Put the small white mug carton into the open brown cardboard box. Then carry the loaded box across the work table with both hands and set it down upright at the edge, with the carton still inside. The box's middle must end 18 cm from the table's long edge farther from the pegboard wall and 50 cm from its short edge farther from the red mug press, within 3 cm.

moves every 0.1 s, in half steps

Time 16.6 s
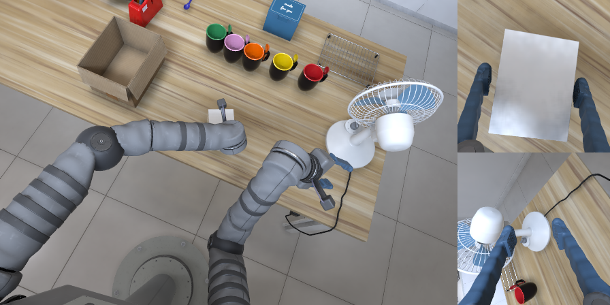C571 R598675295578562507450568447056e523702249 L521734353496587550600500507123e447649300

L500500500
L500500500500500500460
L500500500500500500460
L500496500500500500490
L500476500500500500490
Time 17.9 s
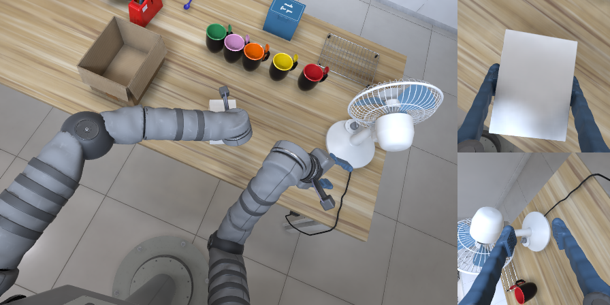C571 R598675295578562507450568447056e523702249 L521716353496587550600500507095e445638302

L500494500
hold
hold
R480504513498490497500 L482478509500502500500
R458506528495482494500 L462458519500506500500
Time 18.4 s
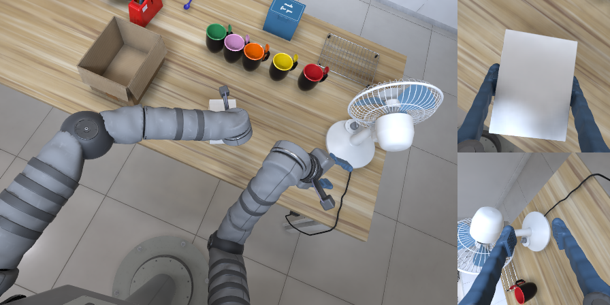C571 R598675295578562508451568446056e522703249 L521715353496587550600500507095e445637303

R430512547491468489500 L434430536500508500500
R411514562489460486500 L414414546499512498500
R397518570488454484500 L399408556499514498500
R391518575486452483500 L389408559500516500500
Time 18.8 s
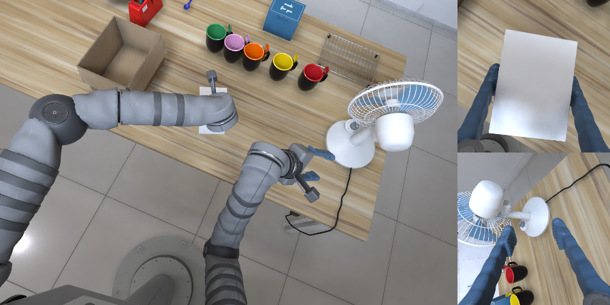C571 R586677303579558519466568435056e519706244 L510704360499587550600500501095e431629308

R387520576486450483500 L380416563500516500500
R387520576486450483500 L376424566500516500500
R387520576486450483500 L373436568500516500500
R387520576485450481500e508514481 L370448571500518500500
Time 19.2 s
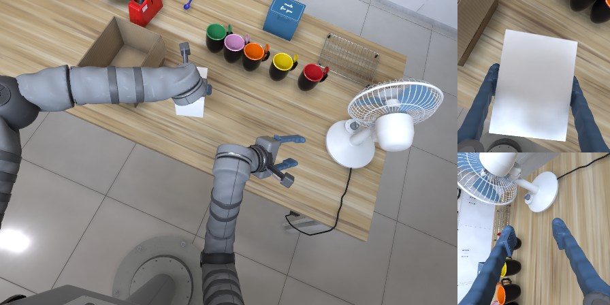C571 R569680315578552535491565424056e517710239 L491693370504587550600500493095e411622311

R387522576485450481500e513510487 L366460572500518500500
R387522576485450481500e514506492 L363470574500518500500
R384522575486450483500e513502497 L360482574500518500500
R384520575486450483500 L361490575500518500500
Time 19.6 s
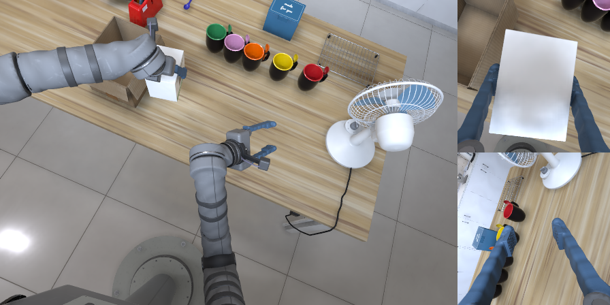C571 R552683327572548550517558420056e519711237 L471688381509587549599500483095e392621310

R384520575486448483500 L361498575500518500500
R384520575485448484500 L359500577502518499500
R384520575485448484500 L358502575503520500500
R385520574486450483500e509486521 L360502574503520500500
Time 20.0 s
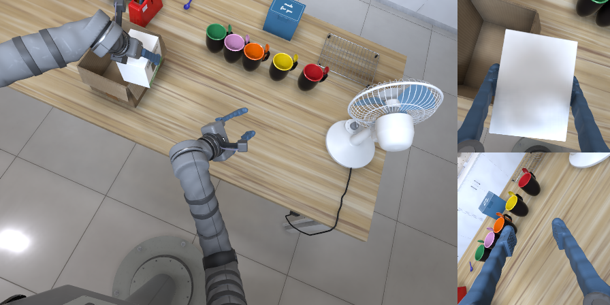C571 R535686339561547564542549424056e520710239 L450688393514587548596499473095e378624307

R392518569488452484500 L369502569503518500500
R402518563489456486500 L381502562500516500500
R421512551491464489500 L402502551500512500500
R440510540493472491500 L425498541500510500500
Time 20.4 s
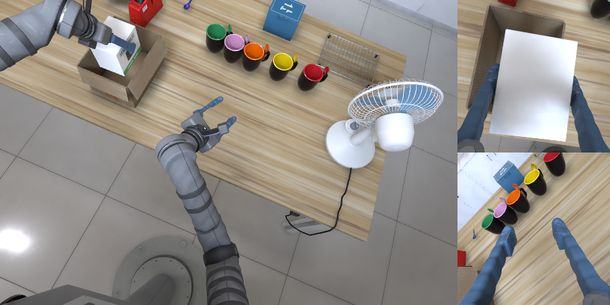C571 R519689349549547573563540433056e520708242 L432689403518587546593499464095e371628305

R461506525 L454498526
R480502513
hold
hold
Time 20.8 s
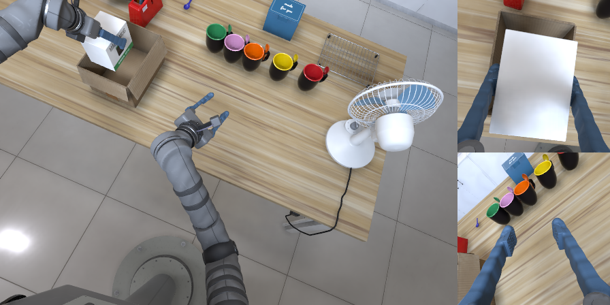C571 R514690352545547576568536437056e519707243 L426689407520587546592499462095e371629305

L499498498
L499498498
L499502498
L500520500
L500548500
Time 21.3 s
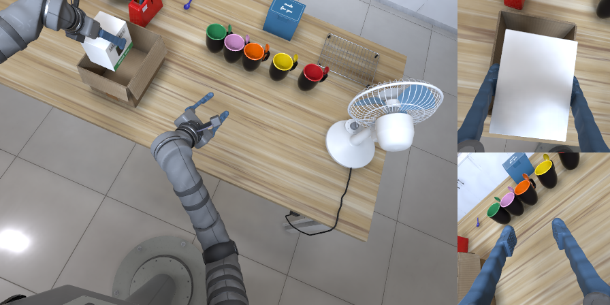C571 R514690352545547576568537437056e520707243 L426689407519587546592500462095e370629305

L502580499
R497500502500498500500 L502608499
R483502511498492497500 L502624499
R463506524496484495500 L502632499501502502500
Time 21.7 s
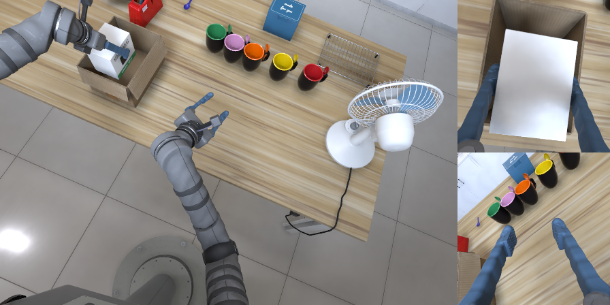C571 R514690352544547576569536437056e520707243 L426703407519587546592500462095e371636305

R437510539493472491500e498484520 L502626499
R418514551490464487500e495478526 L502616499
R404518559489458486500e493472533 L500596500
R398518564488456484500 L499578498
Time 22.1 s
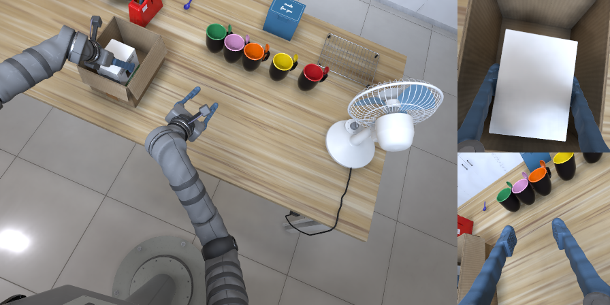C571 R503691359535548580580529447056e519704247 L426722407519587546592500461095e374646306

R395520564488454484500 L499560498
R395518564488454484500 L500548497
R401518559489458486500 L499532498
R412516553489462489500e481462535 L502520499500500500523
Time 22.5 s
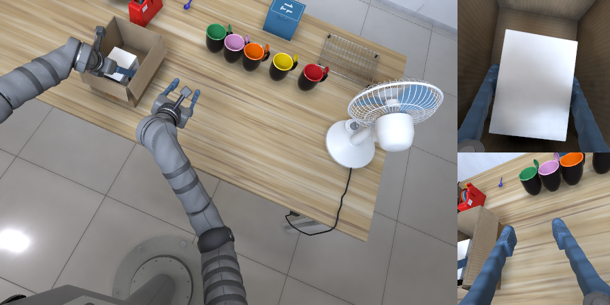C571 R488695369521552583592519465056e515699252 L426731406519587546592500461095e376650306

R429512542493468491500 L500508500
R446508532494474492500 L500504500
R466506519
hold
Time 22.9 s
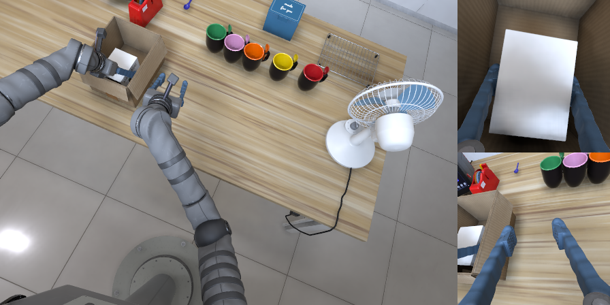C571 R479696375511554583597513478056e513694256 L426732407519587546592500461095e377651306

R494502505
hold
hold
hold
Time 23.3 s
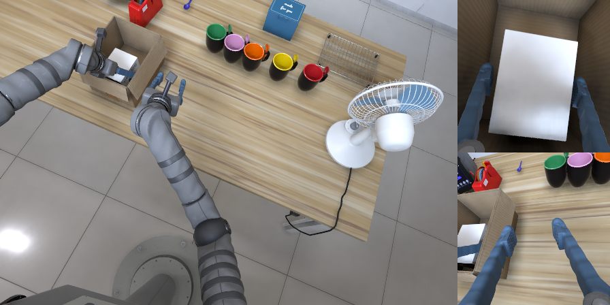C571 R478696376510554583597513480056e513694257 L426732407519587546592500461118e377651306

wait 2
L500476500
R497500500 L500448500
R490504503 L500410500
R479510509 L498384501
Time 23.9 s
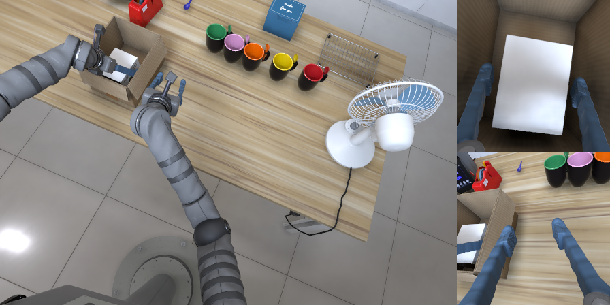C571 R477697376510554583597513480056e512694257 L426726407519586546592501461118e375648306

R464516515 L491370505502500499500
R450522521e472474517 L480370513505500496460
R444524523e477466523 L452400532512500493460
R444526523e484458528 L424438552520500490460
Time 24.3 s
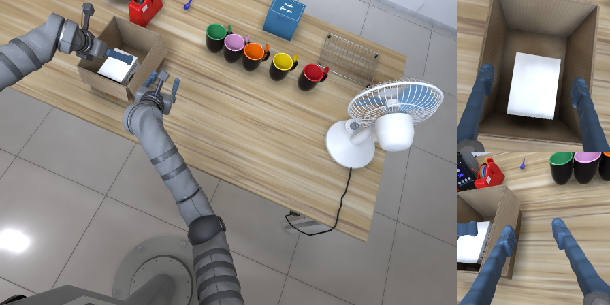C571 R471699379510555583597513480056e508691258 L424707408520585548592500461118e370639305

R449522522500500500500e488458530 L407474562524500489500
R456520519e491458527 L407494562524500489460
R465518514e493464523 L421500554521500491477
R474512512e494472518 L439504542518500494500
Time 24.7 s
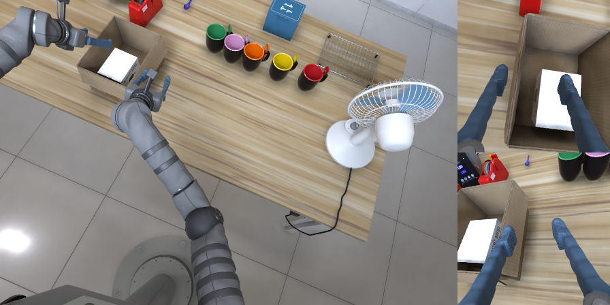C571 R464703382511554583597512479056e507685263 L410704417525578557592499461078e365642302

R483508508498500501500e494480512 L460502526
hold
hold
R500500500500500500500
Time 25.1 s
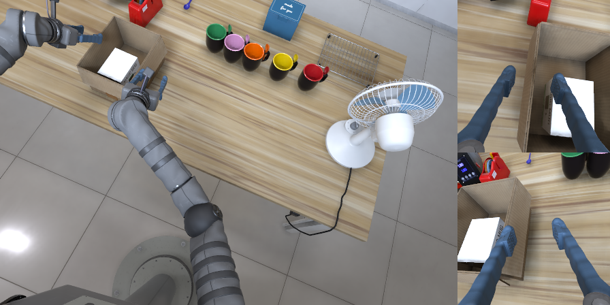C571 R462704383511555583597513479056e506682264 L406704421526575561592500461056e364644302

R500500500
hold
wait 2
L501522502
L500546503
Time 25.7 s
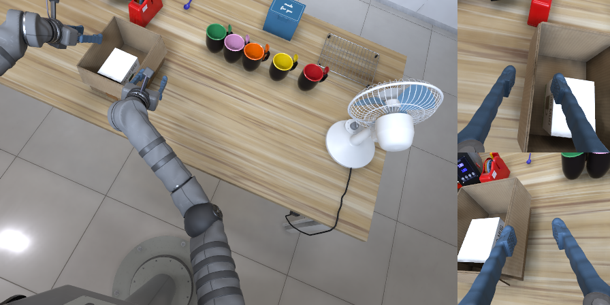C571 R462704383511555583597513479056e506682264 L405705421526574561592500461056e364644302

L501570504
L501578504502498499500
L500574503
L500562503
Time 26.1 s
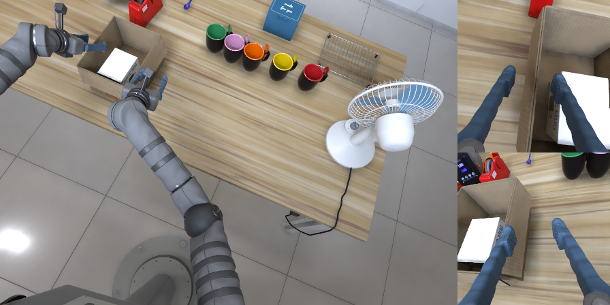C571 R462704383511555583597513479056e506682264 L406717421526574562592499461056e367650302

L498540501
L500522500
hold
L500504500500500500460
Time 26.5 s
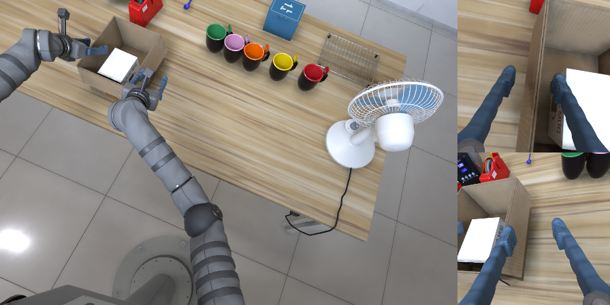C571 R462704383511555583597513479056e506682264 L406720422526574562592499462056e369653302

L500502500500500500460
L500500500500500500460
L500500500
L500500500500500500460
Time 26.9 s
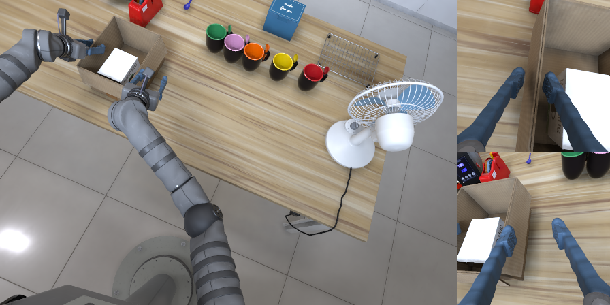C571 R462704383511555583597513479056e506682264 L406721422526574562592499462017e369653302

L500500500500500500471
hold
hold
hold
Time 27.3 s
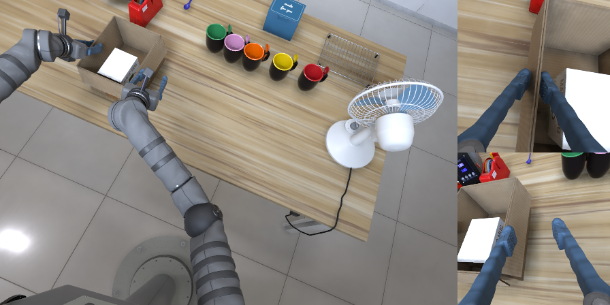C571 R462704383511555583597513479056e506682264 L406721422526574562592500461011e369653302

hold
L502500499
L515500493
L531500484
L547500476
L556500471500500500500
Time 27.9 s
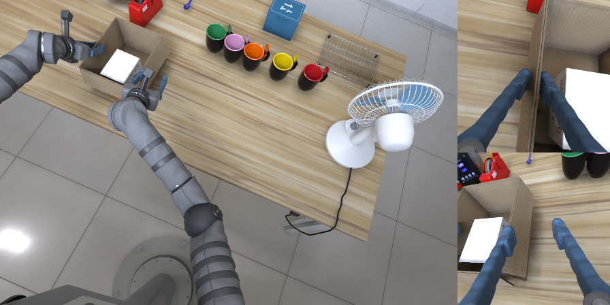C571 R462704383511555583597513479056e506682264 L409721420526574562592500462011e368652302

L559500469
L558500467
L551500471e494486499
L543500477
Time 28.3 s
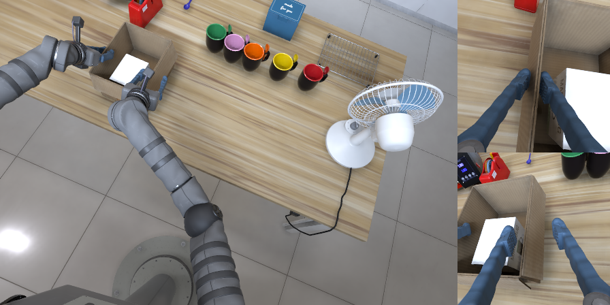C571 R462704383511555583597513479056e506682264 L417721415525574562593500462011e366651302

L529500485
L518500491
hold
hold
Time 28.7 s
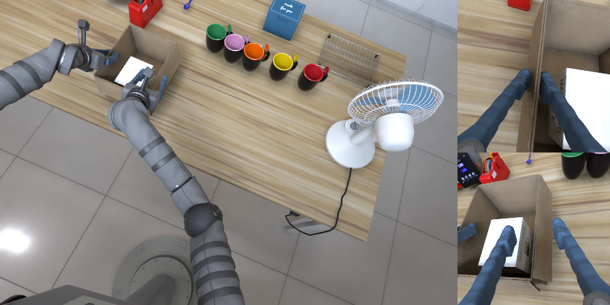C571 R462704383511555583597513479056e506682264 L421721413525574562592500462011e366649302

hold
hold
R500522503e503500500
R499544506e502506496
R501568507500498500500e502508496
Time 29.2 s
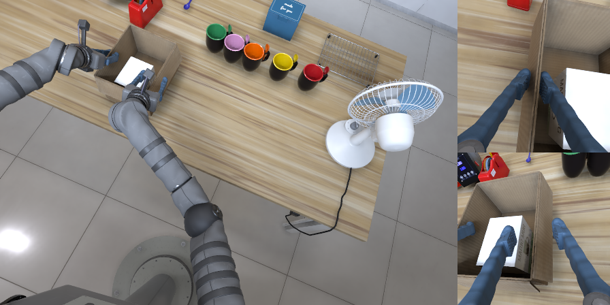C571 R462707383511555583597512479056e506682264 L421721413525574562592500462011e366649302

R502578509e501510494
R501574507e502506496
R502562506500498500500e500504497
R500540503
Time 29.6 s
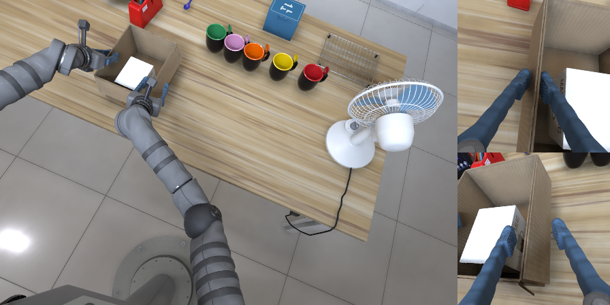C571 R462718384510555583597512480056e506683263 L421721413525574562592500462011e366649302

hold
hold
R500502500500500500460
R500500500500500500460
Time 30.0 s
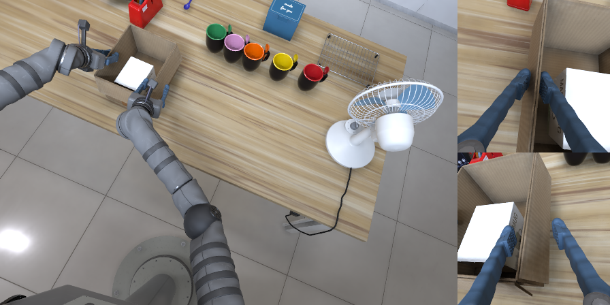C571 R462720384510555583597512480056e506683263 L421721413526574562592500462011e366649302

R500500500500500500460
R500500500500500500460
R500500500500500500476
hold
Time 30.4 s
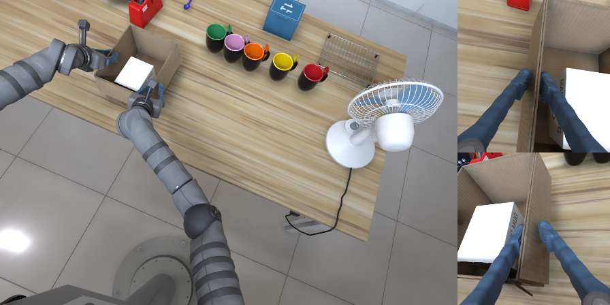C571 R462720384510555583597512480016e506683263 L421721413526574562592500462011e366649302

hold
hold
R500496500 L500496500
R500474500 L500474500
R500450500 L500450500
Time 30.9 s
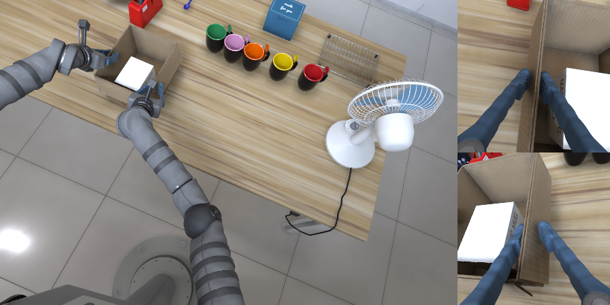C571 R462719384510555583597512480015e506683263 L421720413526574562592500462011e366649302

R500432500501500502500 L500432500
R500434500 L499432498
R500452500e513488510 L500452500
hold
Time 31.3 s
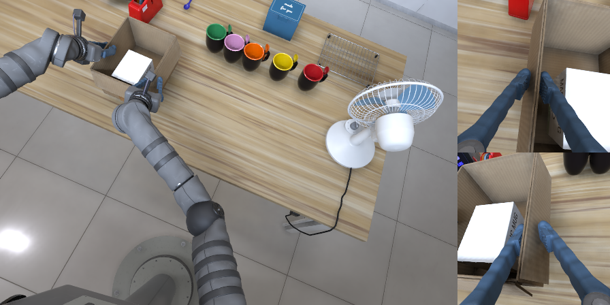C571 R462710384510555583597512480015e507681265 L421710413525574562592501462011e364645302

hold
hold
hold
R522498486502502503500 L524498489500502497500
R548498470502504503500 L552498475500504497500
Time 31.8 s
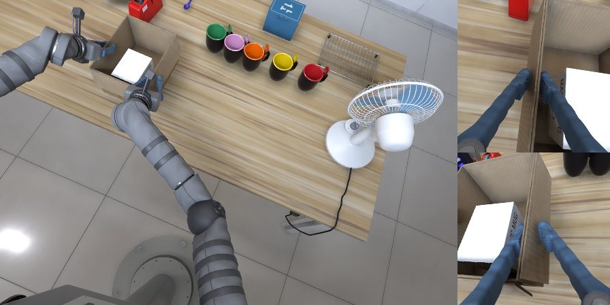C571 R462709384510555583597511480015e508681266 L421710413526574562592500462011e364644302

R580498450502508503500e590550478 L588498460499508498500
R602498436502510503500e611554470 L612498448499510498500
R616498427501512504500e621552464 L627498442499510498500
R624498421501512504500e622550455 L636500437499512498500
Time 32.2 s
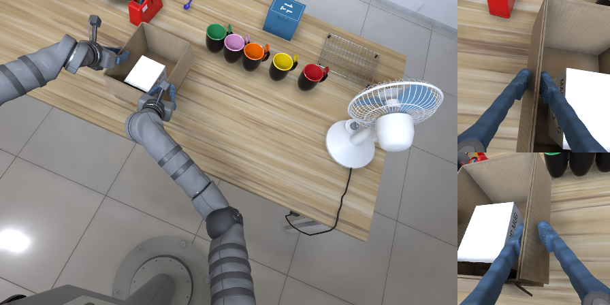C571 R476709376514555583596512476015e523688262 L436710406528574561591501458011e367644303

R628498420502512503500e622544451 L639498435500512497500
R628498420502512503500e618538446 L642498435500512497500
R627498419501512502500e615532443 L641500433499514496500
R628496420501512502500e612526438 L642500435498514497500
